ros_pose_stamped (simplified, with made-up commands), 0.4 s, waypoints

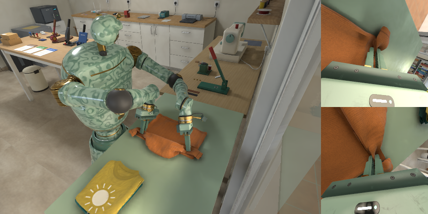R 375 -70 820, 1 -47 -88, -25 -85 46, 5. L 633 -64 823, 35 -46 -82, 19 -82 54, 7. Base. Camera 836 -614 1492, -43 68 -59, 86 51 -4
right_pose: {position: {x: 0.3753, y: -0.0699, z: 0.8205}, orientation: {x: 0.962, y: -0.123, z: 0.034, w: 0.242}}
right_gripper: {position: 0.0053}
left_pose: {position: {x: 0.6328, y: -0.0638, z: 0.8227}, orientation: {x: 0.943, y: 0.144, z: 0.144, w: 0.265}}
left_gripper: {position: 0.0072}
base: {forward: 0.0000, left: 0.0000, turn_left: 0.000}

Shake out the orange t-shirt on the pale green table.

right_pose: {position: {x: 0.3757, y: -0.0696, z: 0.8210}, orientation: {x: 0.963, y: -0.123, z: 0.033, w: 0.237}}
right_gripper: {position: 0.0163}
left_pose: {position: {x: 0.6340, y: -0.0625, z: 0.8230}, orientation: {x: 0.944, y: 0.142, z: 0.143, w: 0.261}}
left_gripper: {position: 0.0162}
